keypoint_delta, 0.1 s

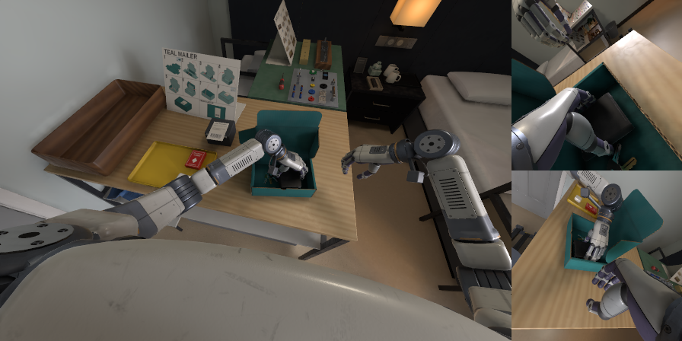R 340 515 319, 0 100 -1, -85 0 52, 31, tips 15 24 124, 21 70 125, 4 70 126, -12 70 122, -27 72 109. L 144 632 377, 0 100 0, -100 0 5, 85, tips 15 3 125, 21 -97 126, 4 -96 125, -12 -95 121, -28 -95 107. Base. Head 11 57. Camera 1543, 0 84 54, 100 0 0

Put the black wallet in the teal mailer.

R500500500504500498496500503t500500500m500499499r500500500l500500500 L500510500515500499485500501t500479502i500512502m500505500r500504501 B500500500
